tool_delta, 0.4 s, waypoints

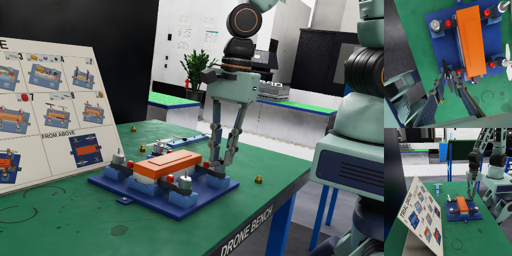R 94 207 742, 0 100 0, -86 0 51, 21. Base. Camera 287, 3 21 98, 99 -13 0

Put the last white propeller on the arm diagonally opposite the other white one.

R487508476500500506500 B500500500
